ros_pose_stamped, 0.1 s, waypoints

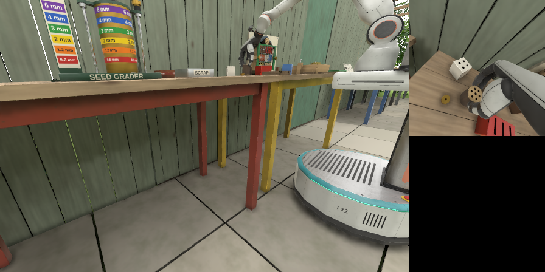R 776 63 882, 0 1 -100, 97 -25 -1, 49, tips 21 31 176, 34 101 178, 9 102 178, -14 57 89, -30 57 81. Base. Camera -35 1263 807, 69 -64 -33, -68 -73 -2
pose: {position: {x: 0.7765, y: 0.0630, z: 0.8817}, orientation: {x: -0.791, y: -0.612, z: -0.001, w: 0.004}}
gripper: {position: 0.0488}
thumb: {thumb_x: 0.0213, thumb_y: 0.0314, thumb_z: 0.1761}
index: {index_x: 0.0336, index_y: 0.1013, index_z: 0.1778}
middle: {middle_x: 0.0085, middle_y: 0.1018, middle_z: 0.1775}
ring: {ring_x: -0.0137, ring_y: 0.0572, ring_z: 0.0893}
little: {little_x: -0.0300, little_y: 0.0566, little_z: 0.0805}
base: {forward: 0.0000, left: 0.0000, turn_left: 0.000}

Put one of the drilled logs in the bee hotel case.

pose: {position: {x: 0.7626, y: 0.0459, z: 0.9410}, orientation: {x: -0.791, y: -0.612, z: -0.004, w: 0.000}}
gripper: {position: 0.0350}
thumb: {thumb_x: 0.0242, thumb_y: 0.0600, thumb_z: 0.1693}
index: {index_x: 0.0317, index_y: 0.0858, index_z: 0.1748}
middle: {middle_x: 0.0080, middle_y: 0.0877, middle_z: 0.1736}
ring: {ring_x: -0.0137, ring_y: 0.0583, ring_z: 0.0838}
little: {little_x: -0.0299, little_y: 0.0579, little_z: 0.0762}
